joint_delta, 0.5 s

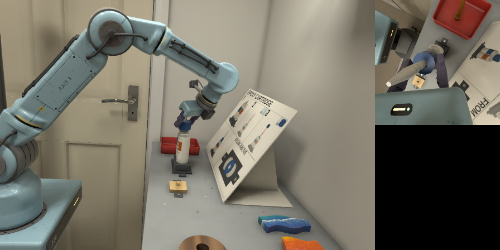R joints 2 33 18 82 -7 100 29, 542 180 1009, -37 46 -81, 79 62 -1, 52. Torso joints 426. Camera 435 -650 1222, 11 96 -26, 99 -9 9

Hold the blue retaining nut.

R454589623371048845003500
